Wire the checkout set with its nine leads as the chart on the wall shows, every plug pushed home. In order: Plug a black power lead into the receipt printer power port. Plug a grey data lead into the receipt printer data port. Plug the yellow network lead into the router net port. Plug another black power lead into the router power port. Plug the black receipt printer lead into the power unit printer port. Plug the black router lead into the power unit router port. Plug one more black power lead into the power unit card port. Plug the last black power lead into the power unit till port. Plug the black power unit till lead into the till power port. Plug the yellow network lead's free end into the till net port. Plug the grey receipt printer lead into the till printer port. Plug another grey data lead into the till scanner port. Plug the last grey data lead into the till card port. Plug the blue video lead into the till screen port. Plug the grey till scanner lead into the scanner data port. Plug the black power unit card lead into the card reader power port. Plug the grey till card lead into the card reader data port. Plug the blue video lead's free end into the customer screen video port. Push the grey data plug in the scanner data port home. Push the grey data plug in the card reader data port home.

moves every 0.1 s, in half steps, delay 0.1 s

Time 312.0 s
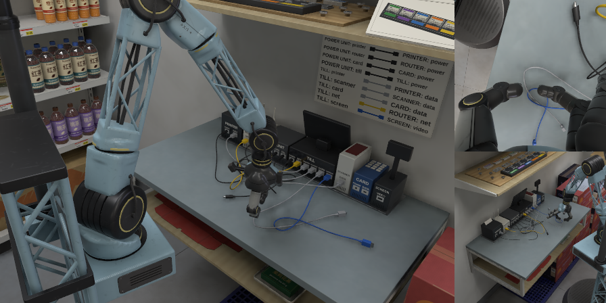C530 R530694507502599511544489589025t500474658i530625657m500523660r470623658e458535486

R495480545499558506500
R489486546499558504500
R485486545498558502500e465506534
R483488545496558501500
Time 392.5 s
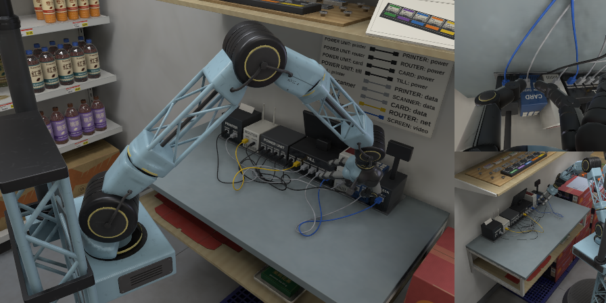C530 R615689526519587546424484563023t500476675i530626656m500523677r470625656e515560463

R454426540480506501500t500499495i500497503m500500499r500498502e429454550
R449428551478506500500t500494501i500499500m500504500r500500499e433460539
R449428551484504499500t500497499m500501497r500500499e436464529
R447426551491502497500t500498497i500501499m500500493r500501499
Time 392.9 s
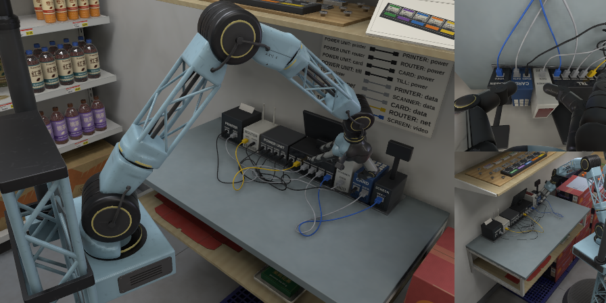C530 R605673533521592532427493568050t500463665i530623659m500536668r470623658e498548473

R451432546497502494500t500503496i500503497m500497499r500501500
R456444541497504492500t500510496i500501499m500484495r500498502
R468462529499504492500t500501498i500504497m500500499r500499501
R481476519501502494500t500502500i500502498m500494496r500496503
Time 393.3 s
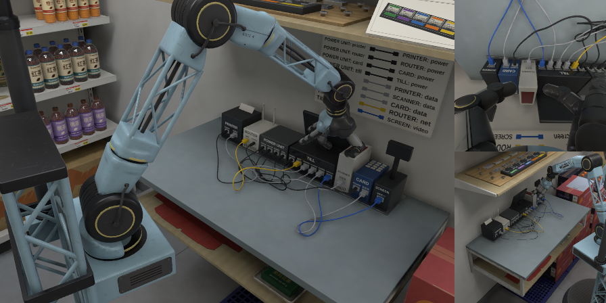C530 R595659542526592529428499569038t500467660i530620661m500528662r470623658e485542476

R491488508t500495500i500505496m500508499r500502499
R498496502m500506500
hold
Rm500503501
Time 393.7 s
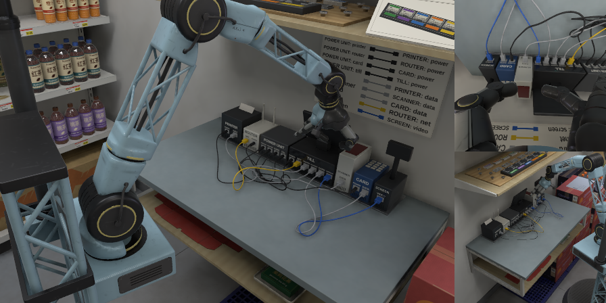C530 R593657544528592529428500570047t500464659i530624658m500534661r470625657e484541475

Ri500502498
hold
hold
hold
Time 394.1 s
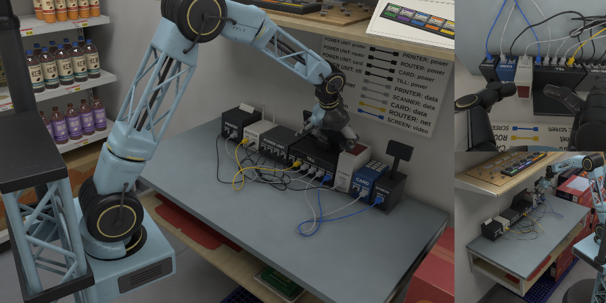C530 R593657544528592529428500570049t500463659i530623659m500535661r470625657e484541475

hold
hold
hold
hold
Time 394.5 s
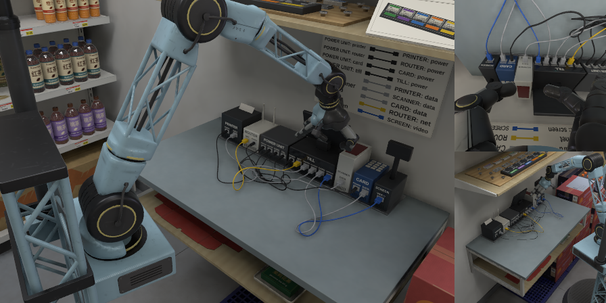C530 R594657544528592529428500570050t500463660i530623659m500535661r470625657e484541475

done
